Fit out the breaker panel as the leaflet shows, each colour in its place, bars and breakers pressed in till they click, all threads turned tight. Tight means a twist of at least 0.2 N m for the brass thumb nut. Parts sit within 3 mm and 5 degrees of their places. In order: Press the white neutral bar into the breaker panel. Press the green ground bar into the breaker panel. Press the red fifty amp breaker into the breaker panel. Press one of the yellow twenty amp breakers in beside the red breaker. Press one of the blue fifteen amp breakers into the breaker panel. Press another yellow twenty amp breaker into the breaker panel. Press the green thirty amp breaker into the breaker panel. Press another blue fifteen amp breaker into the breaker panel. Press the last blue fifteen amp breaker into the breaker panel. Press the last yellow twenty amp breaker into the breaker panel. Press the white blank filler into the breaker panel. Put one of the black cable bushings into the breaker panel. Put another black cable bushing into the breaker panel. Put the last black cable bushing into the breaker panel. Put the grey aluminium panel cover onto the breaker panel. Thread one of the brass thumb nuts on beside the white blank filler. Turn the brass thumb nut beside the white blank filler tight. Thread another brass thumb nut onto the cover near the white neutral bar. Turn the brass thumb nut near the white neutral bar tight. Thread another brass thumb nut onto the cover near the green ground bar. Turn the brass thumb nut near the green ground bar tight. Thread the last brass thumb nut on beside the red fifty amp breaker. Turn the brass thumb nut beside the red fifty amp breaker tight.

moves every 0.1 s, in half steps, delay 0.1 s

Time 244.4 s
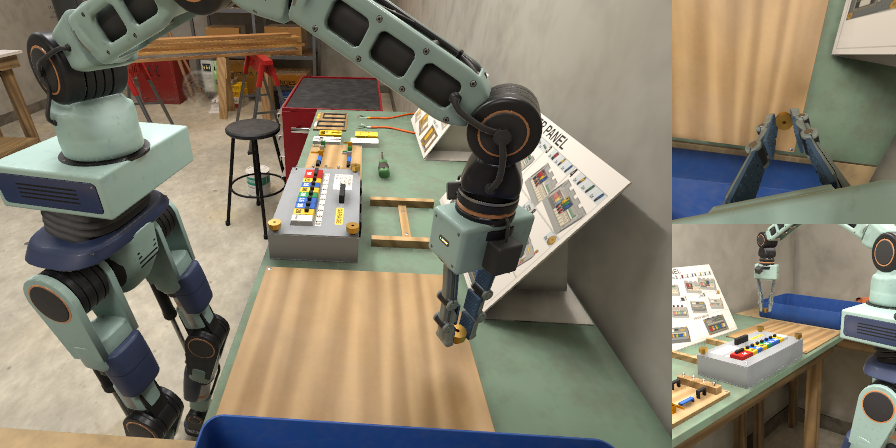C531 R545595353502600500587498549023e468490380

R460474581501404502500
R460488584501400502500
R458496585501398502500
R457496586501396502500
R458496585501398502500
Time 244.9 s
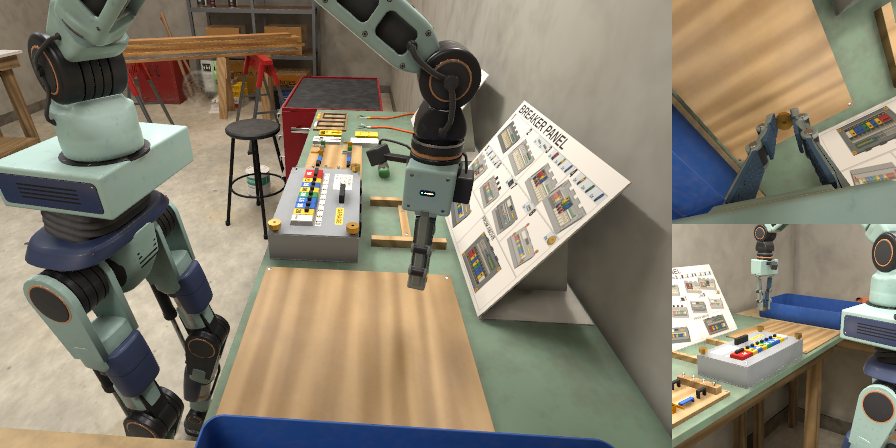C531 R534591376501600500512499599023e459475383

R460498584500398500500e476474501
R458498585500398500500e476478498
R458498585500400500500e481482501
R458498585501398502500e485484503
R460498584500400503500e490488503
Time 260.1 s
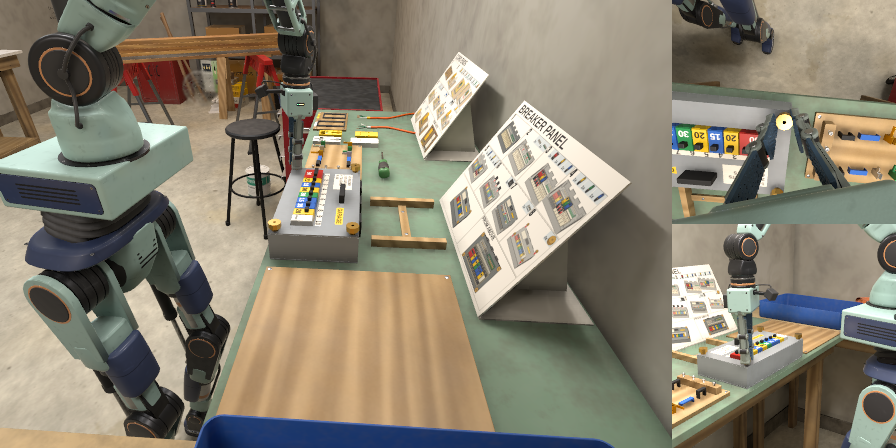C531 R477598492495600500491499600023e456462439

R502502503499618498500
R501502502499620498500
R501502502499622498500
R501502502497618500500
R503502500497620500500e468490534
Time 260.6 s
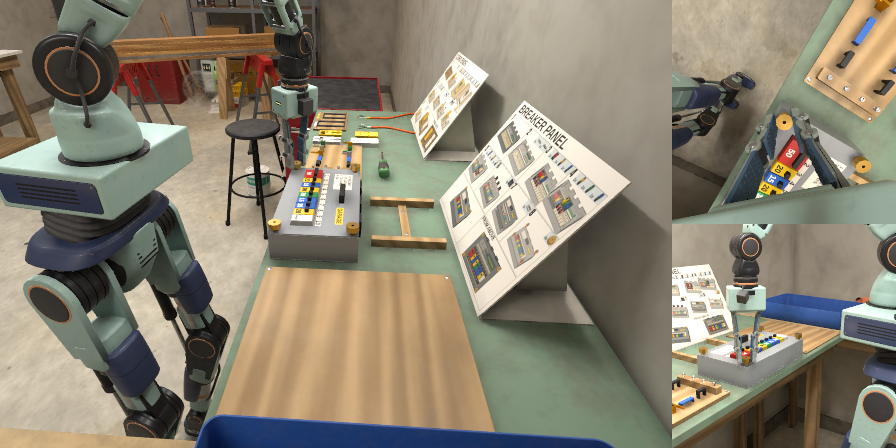C531 R477598493498600505586499551023e447458447

R503502500497620500500
R502502499499612498500
R500502500499568498500
hold
hold
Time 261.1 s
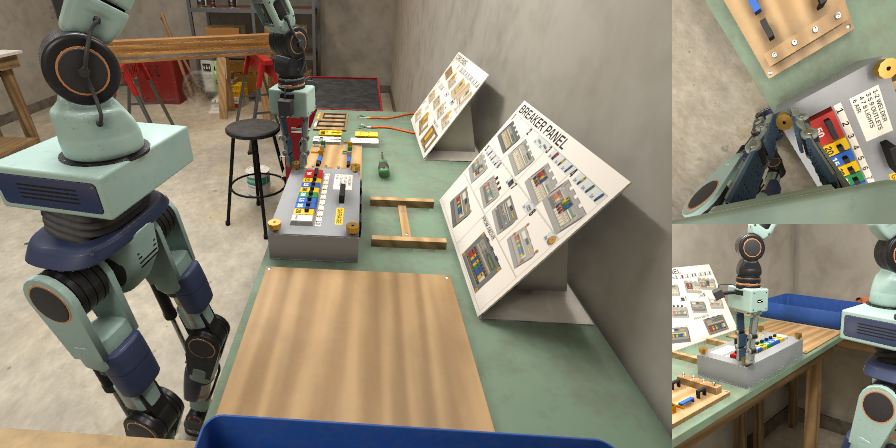C531 R477598493502600505594500467023e441456453

R500502500500500500500
hold
hold
R500502500499500498510
hold
hold
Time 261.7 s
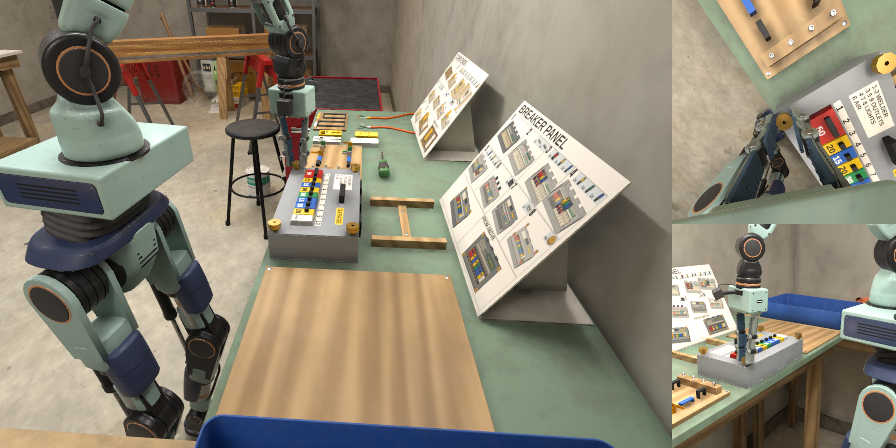C531 R477598493502600504594499467033e440457454

hold
R500498500500492500500
R498496501498450501500
R498494501500404503500
R500496500501384502500e539508459
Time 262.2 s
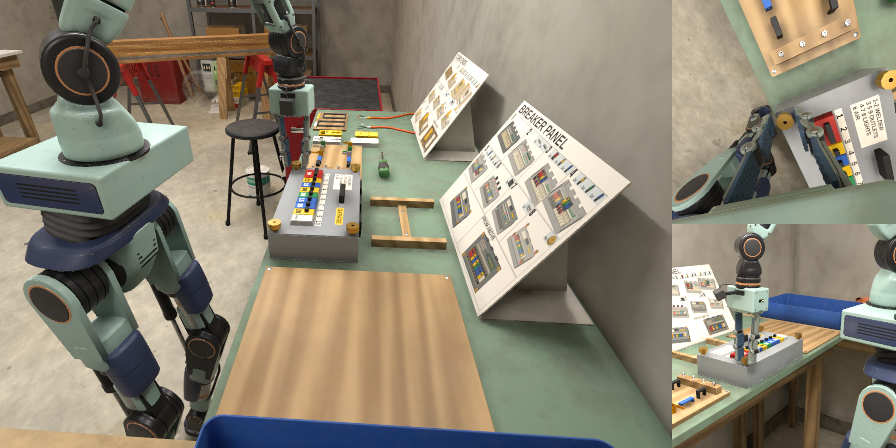C531 R477597493500600504600500502034e443457451

R502496499501380502500
R500496500500378500500
R500500500500380500500
R500500500501382502500
R500500500501382502500e536520468
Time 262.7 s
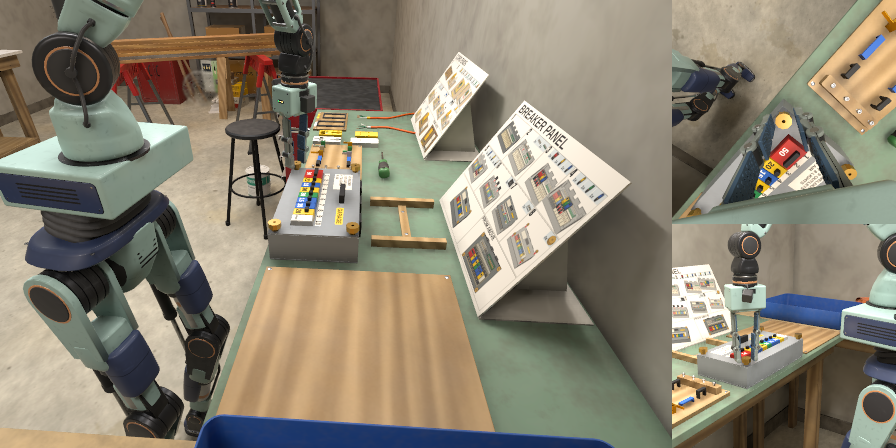C531 R477597493496600502541500591034e452460442

R500500500501382502500
R499502498500380500500
R502500499500378500500
R500500500498380501500e532522476
R502500499498382501500
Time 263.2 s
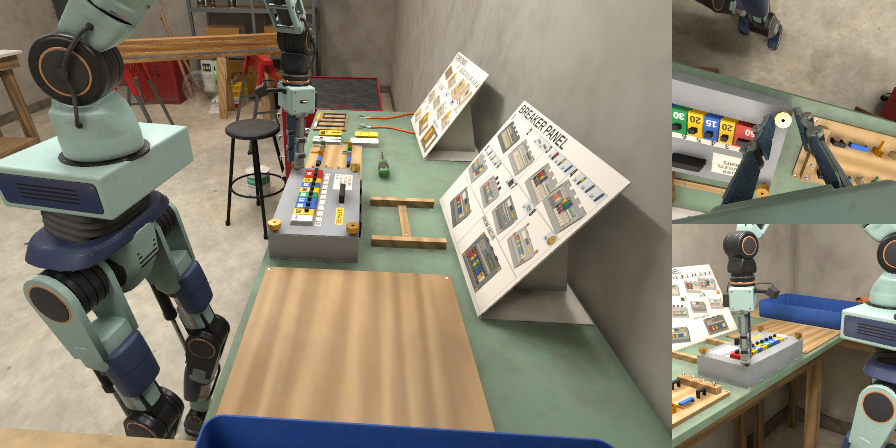C531 R477597493496600497435500576034e460465435

R502502499501382502500
R499502498501380502500
R499500498500380500500e524522475
R500500500500380500500
R502500499500380500500
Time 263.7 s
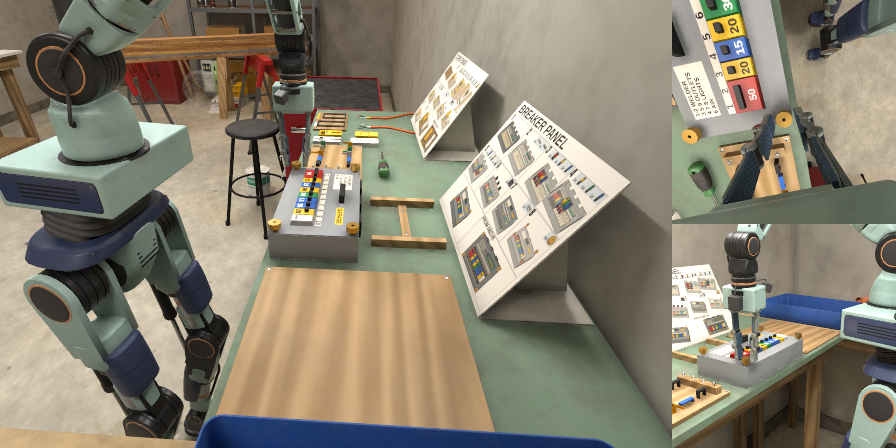C531 R477597492501600495403500475034e467471428

R500500500500380500500
R501500502500382500500e523528471
R501502502498380501500
R500502500498380501500
R498500501500378500500e520530466
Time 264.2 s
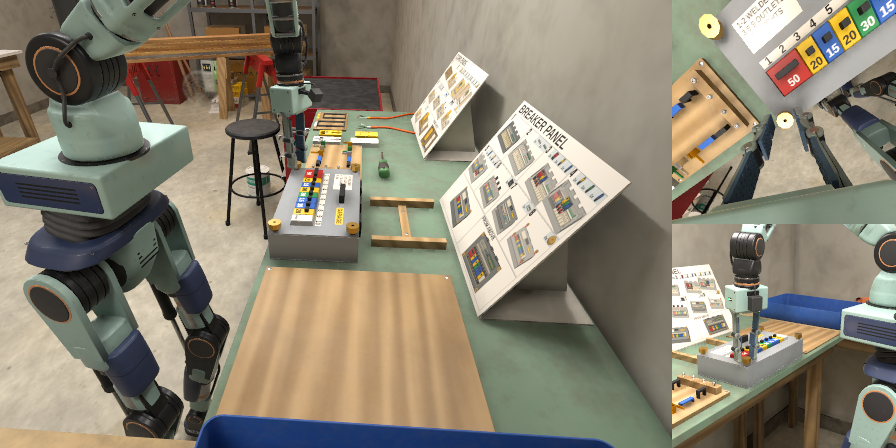C531 R477597492504600498480499402034e472478421

R498500501501378502500
R500502500500380500500
R501504502500378500500e521538467
R498504501500380500500
R500506500500388500480
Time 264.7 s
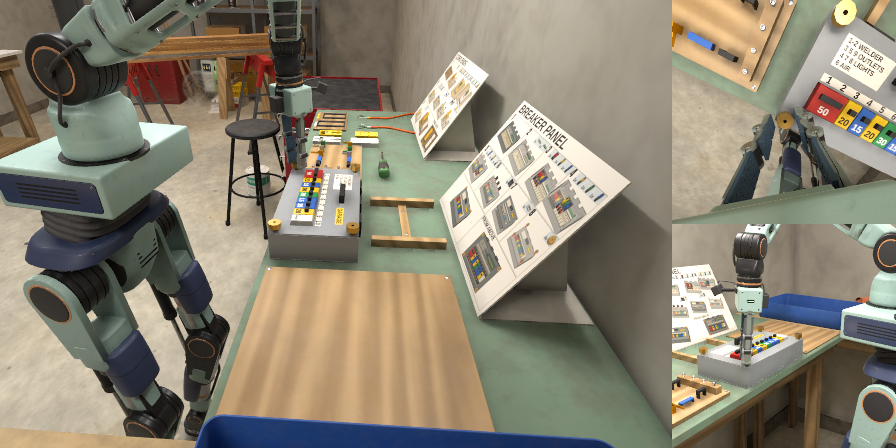C531 R477597493503600504579500439034e478487412

R500504500500428500500e511526485
hold
hold
R500500500500500500500
hold
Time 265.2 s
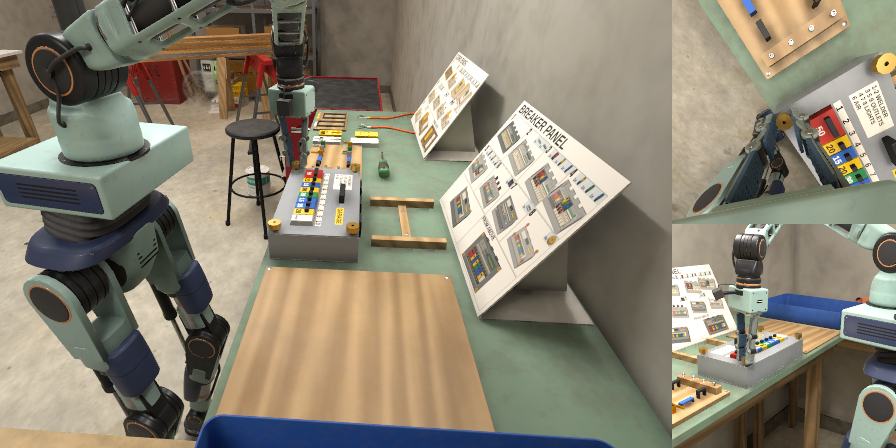C531 R477598493502600504595499467024e479491410

R500500500500508500500
R500500500500550500500
R500502500500596500500e488472521
R500502500500616500500
R500502500500620500500
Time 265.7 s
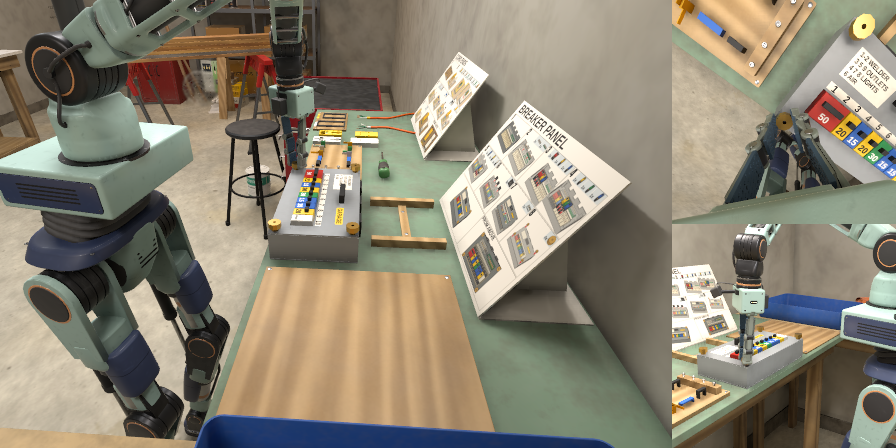C531 R477598492504600503561500420023e477485414

R500502500500620500500e484468532
R498502501500622500500
R498502501500620500500e482472533
R498502501500620500500
R498502501500620500500e482476530
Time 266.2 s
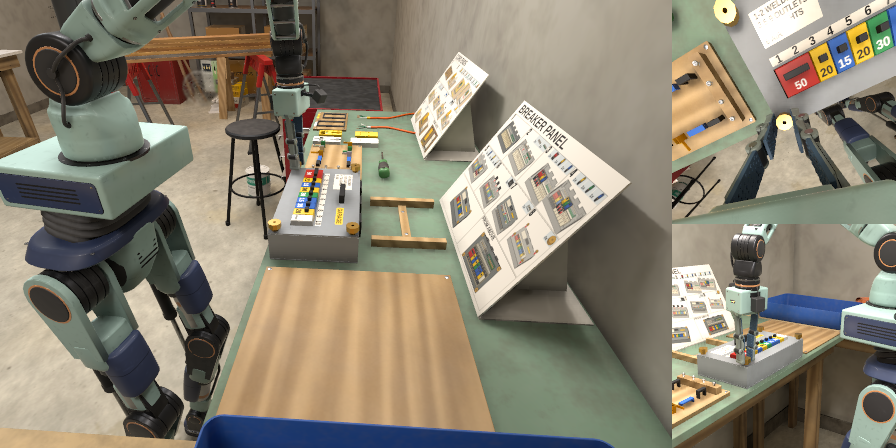C531 R478598492504600498455499411023e472477422

R497502502499620498500
R498502504499620498500e481478531
R498502504499622498500
R498502504502622499500
R498502504502622499500
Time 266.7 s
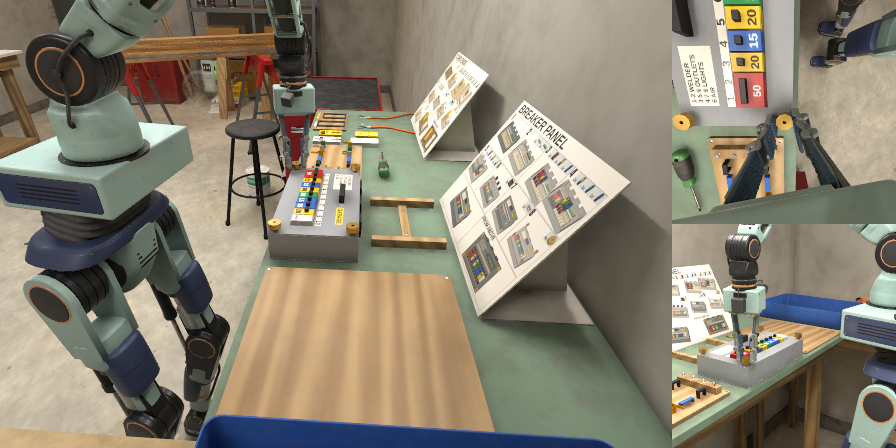C531 R477598492499600495400499502023e466471430

R499502506500620497500e479480523
R499502506499622498500
R501502504499620498500
R501502504500622497500
R502502506500622497500
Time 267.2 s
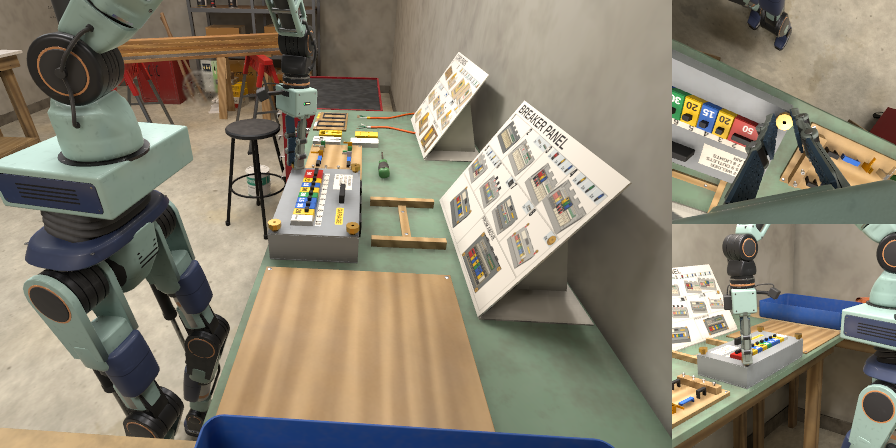C531 R477598492495600498458499591023e460465436

R502502506499622498500
R502502506499620498500e472482526
R504502505499618498500
R502502503499618498500
R502502503499620498500
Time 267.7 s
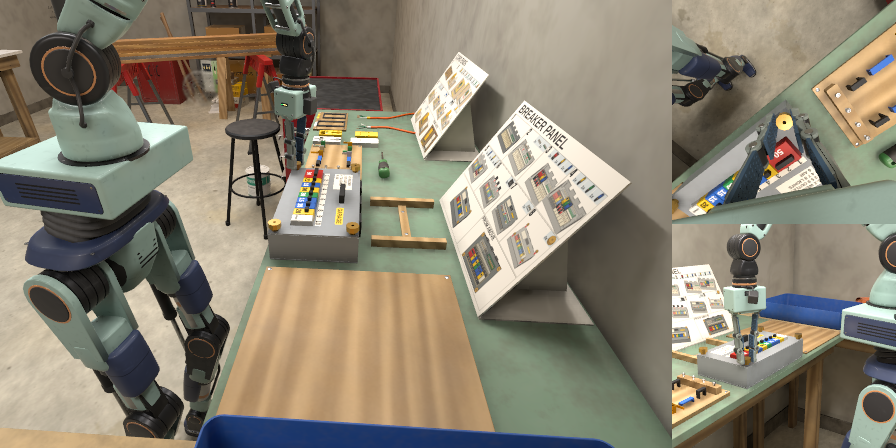C531 R477598493496600504564499577023e452460443

R502502503499620498500
R502502503499620498500
R502502503497620500500e466492535
R501500502497610500500
R501500502499570498500
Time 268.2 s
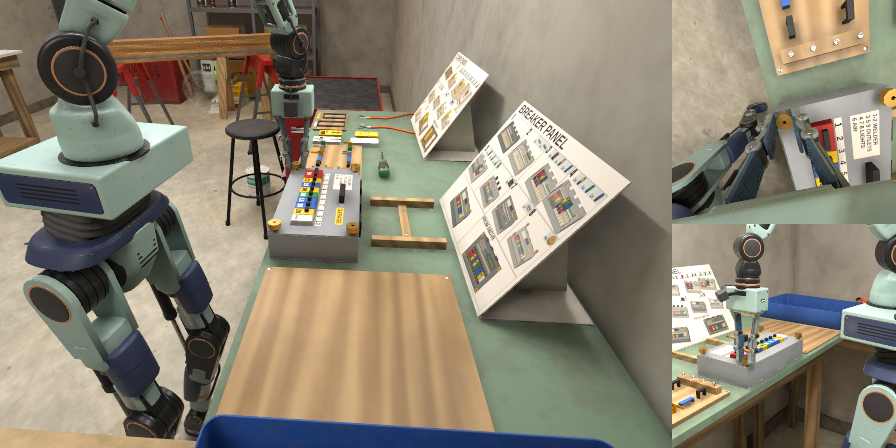C531 R477598493501600505598500478023e443457452

hold
hold
hold
R501500502500500500510
hold
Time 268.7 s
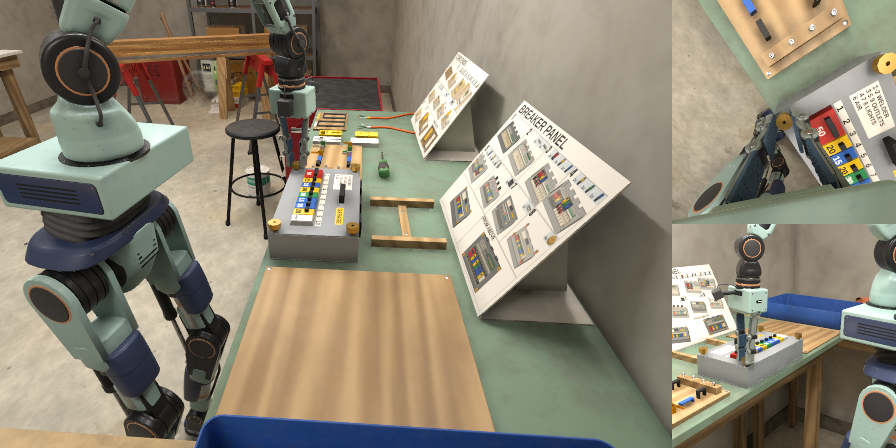C531 R478598493501600505594500467025e442457453

hold
hold
R497500500499472498500
R497498500500426500500
R499496498500394500500
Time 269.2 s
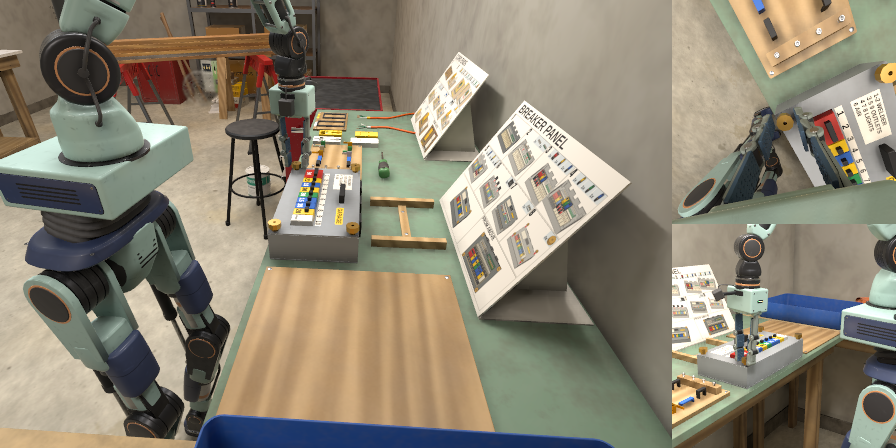C531 R477598493501600505600500491034e443457451

R502494499500382500500
R500496500501382502500e537510463
R500498500500382503500
R500500497500382500500
R500500500500382500500e535518470
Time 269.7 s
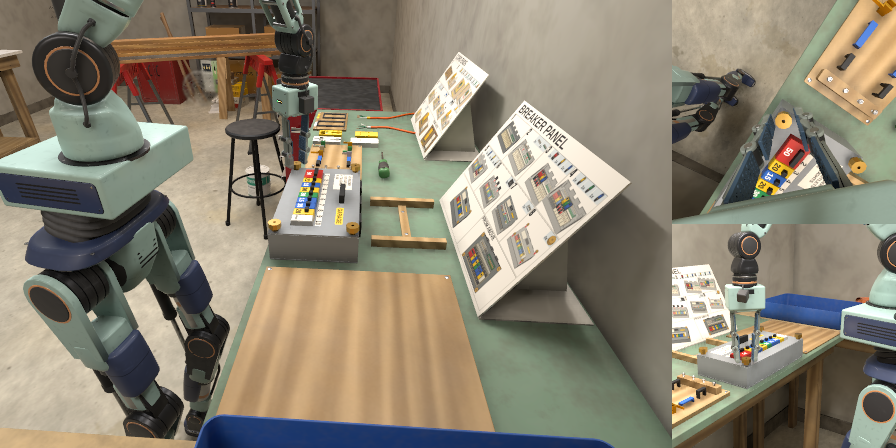C531 R477597493497600503552500585034e452460442

R497500500501384502500
R502502499501384502500
R500502497500380500500
R499500498498380501500
R500500500498382501500e529524476
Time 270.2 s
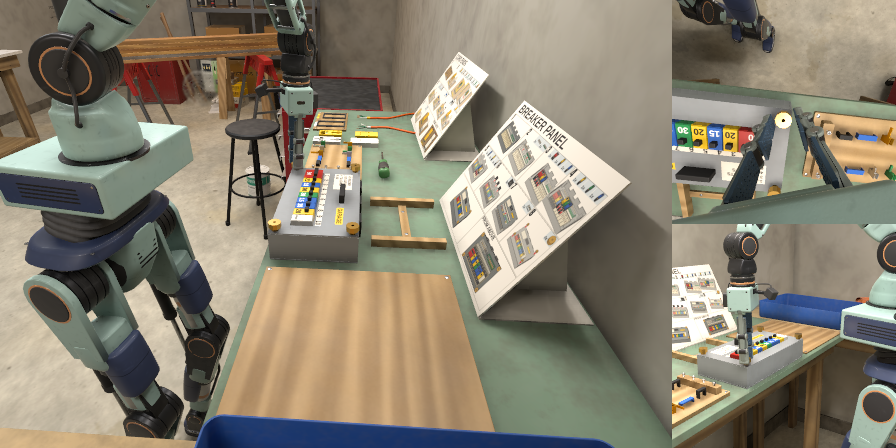C531 R477597492496600498447500585034e460465435

R502500499500384500500
R502500499501382502500
R500500500501380502500
R500502500500382500500e525524477
R500502500500384500500
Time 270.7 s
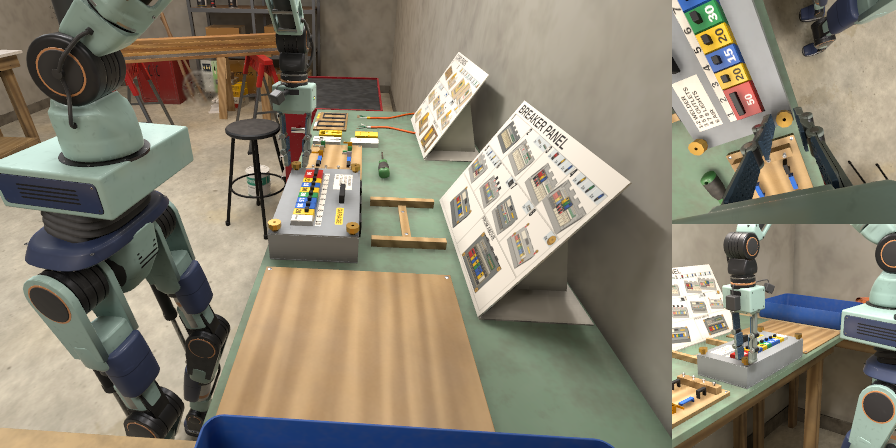C531 R477597492500600495400500491034e467471429

R500500500500384500500
R500500500500384500500e521524475
R501500502500384500500
R503500500498384501500
R498500501498382501500e521530467
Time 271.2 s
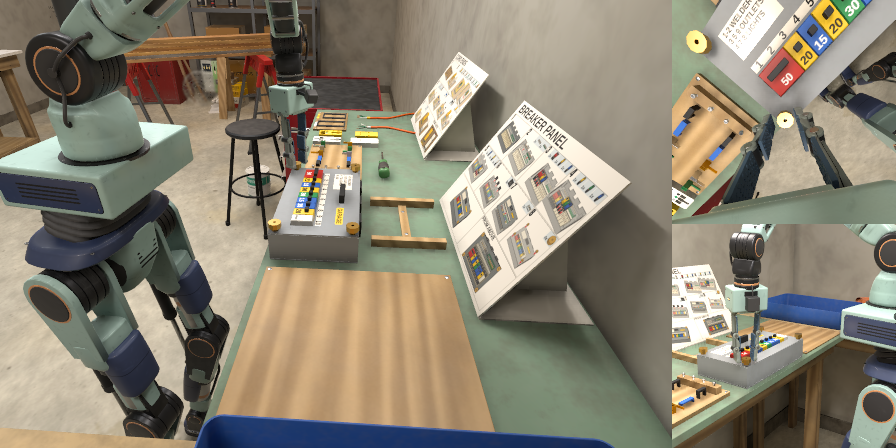C531 R478597492504600498462500407034e472477422

R497502500500380500500
R500502500500382500500
R500500500500380500500e520536466
R498502501500382500500
R500504500500382500500
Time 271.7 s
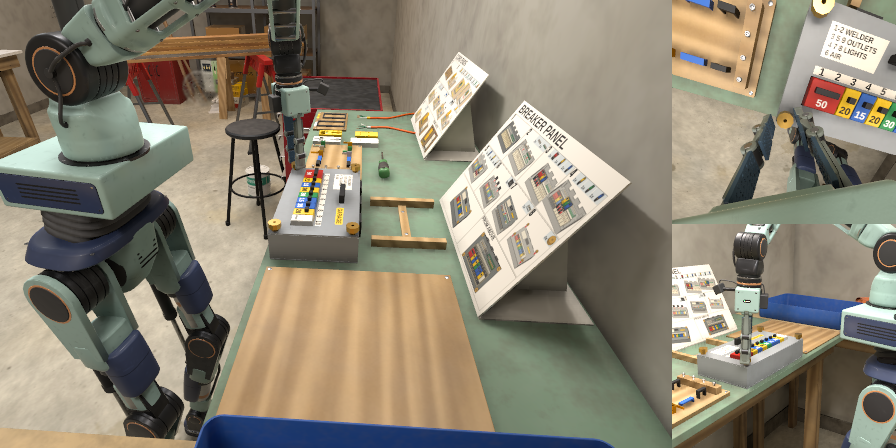C531 R477597492504600503567499425034e477486413

R500504500498402501500e516534478
R500504500498438501500
R500504500500470500480
hold
R500500500500498500500
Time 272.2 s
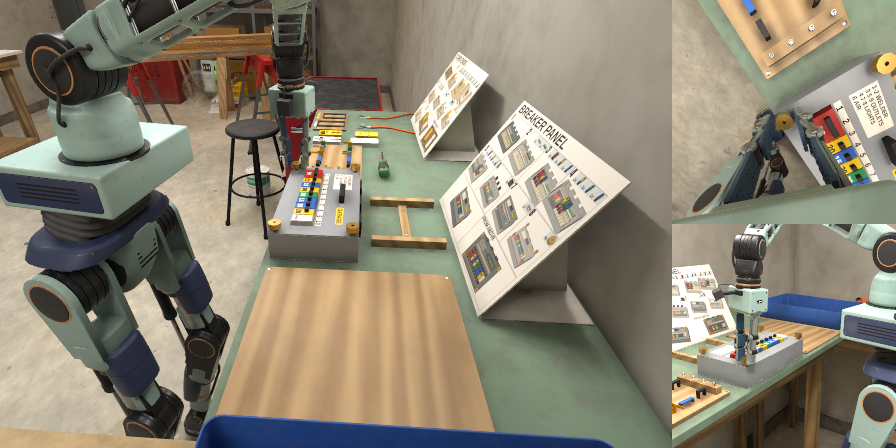C531 R477598493502600504595499468025e479491410

R500500500
hold
hold
hold
hold
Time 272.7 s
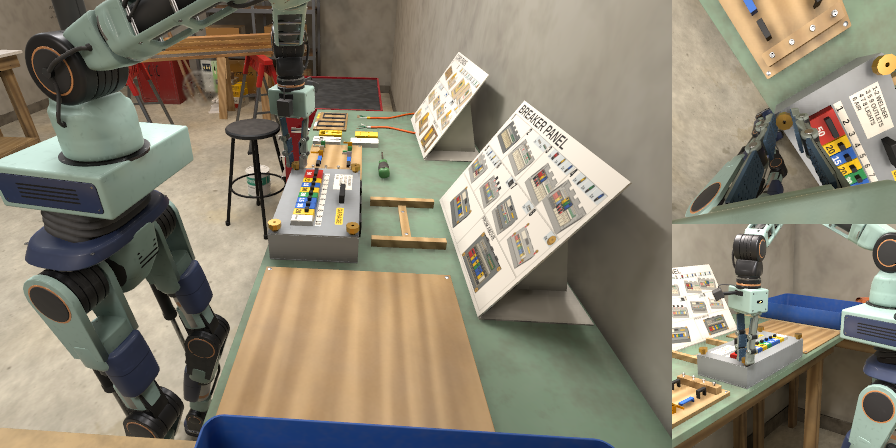C531 R477598493502600504595499468024e479491410

hold
hold
R500500500500548500500
R500502500500594500500e489474518
R500502500500614500500
R500502500500614500500
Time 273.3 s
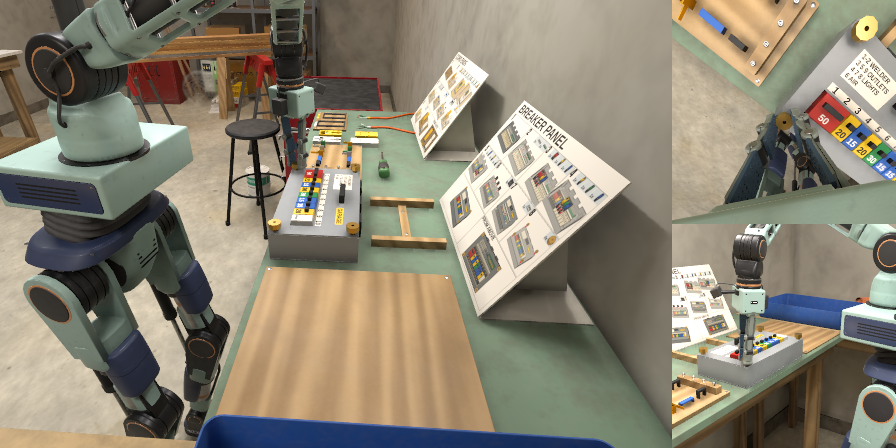C531 R477598492504600502564499423023e477487413

R500502500502614499500e486470528
R500502500502614499500
R498502501500616500500
R498502501500616500500e484474532
R498502501500614500500
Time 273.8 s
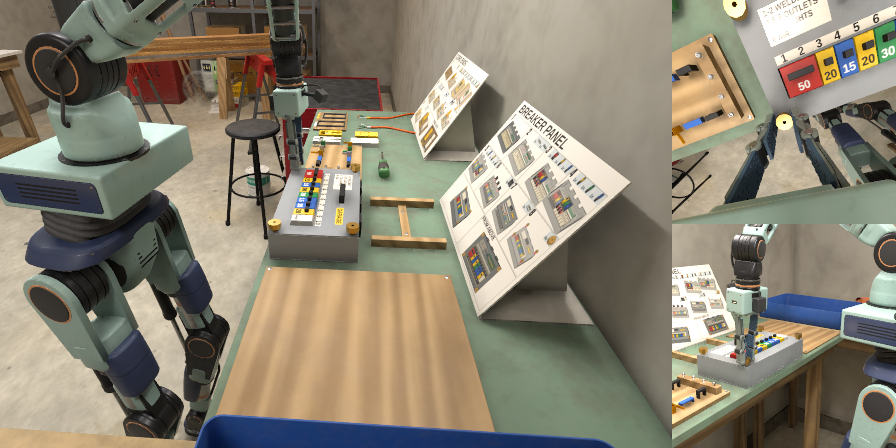C531 R477598492504600498463500407023e473479421

R498502501500614500500
R500502503500614500500e483480527
R498502504499616498500
R498502504499614498500
R498502504500614500500e482480523
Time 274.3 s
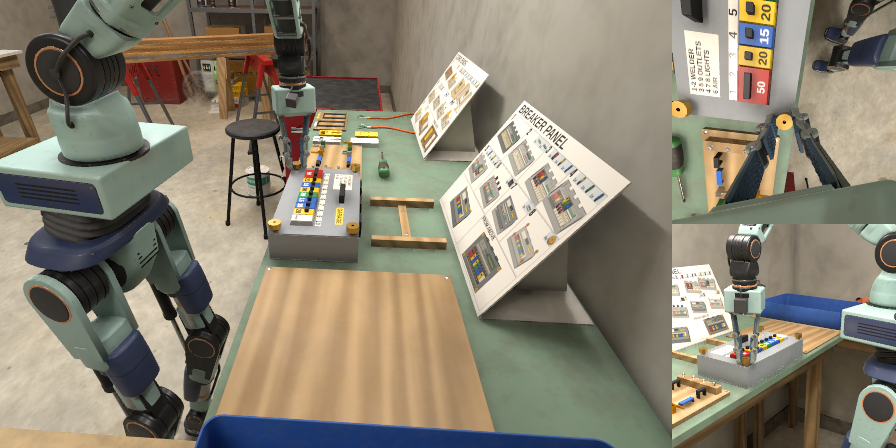C531 R477598492500600495401499487023e468472429

R498502504502614499500
R499502506500614497500
R499502506500616497500e478482521
R501502504500614497500
R501502504500614500500
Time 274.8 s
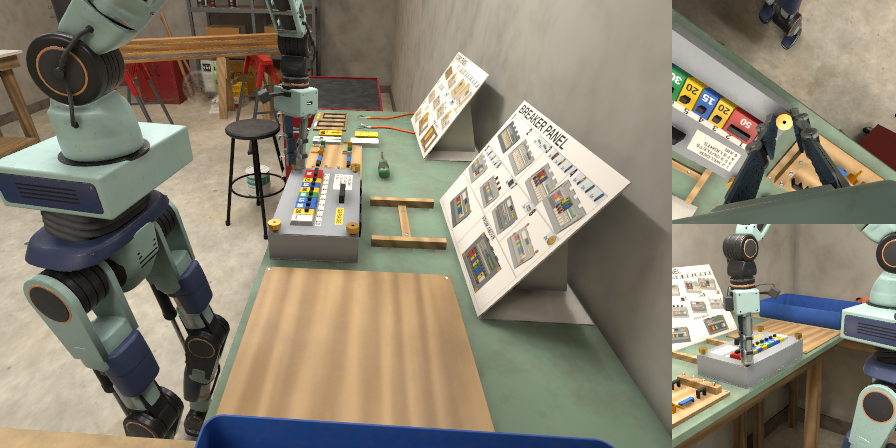C531 R477598492496600497441499581023e462467434

R501502504499614498500
R501502504499614498500
R501502504499616498500
R501502504499614498500
R501502504499614498500e468484528
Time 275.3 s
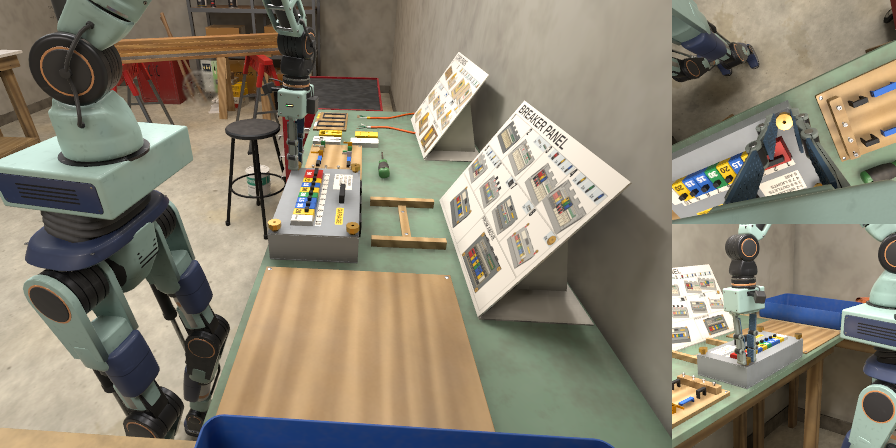C531 R477598492495600503543499590023e454461441

R502502503499614498500
R502502503499614498500
R502502503499614498500
R502502503499612498500
R502502503499600498500e472492533
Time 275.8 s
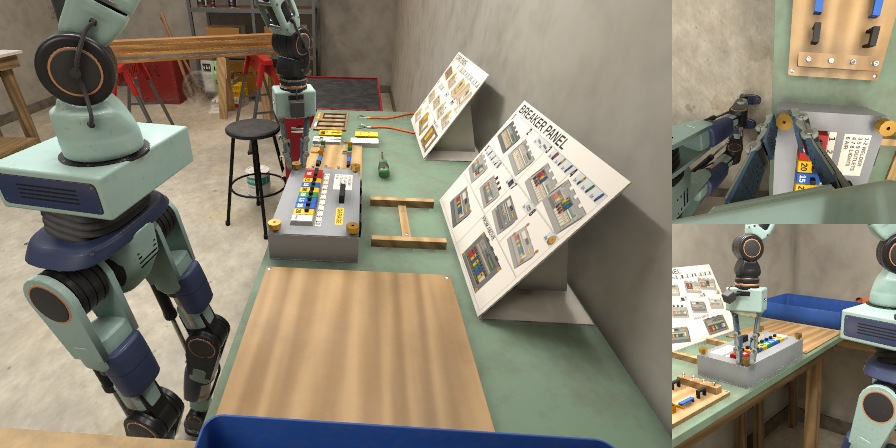C531 R477598493500600505600500507023e445458449

R502502503497588500500
R501502502499580498500e465496540
R501500502499574498500e454498549
R500500503499550498500
R500500503
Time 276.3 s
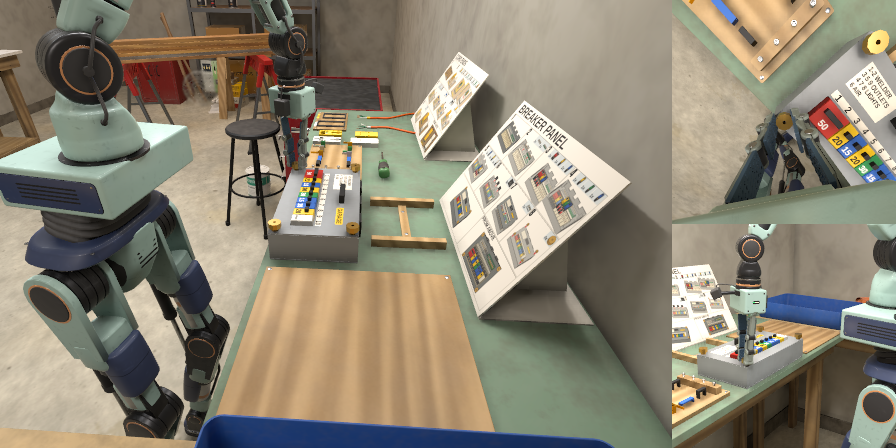C531 R478598493503600503583499444024e437457458

hold
hold
R500500503500502500510
hold
R498500501500502500500
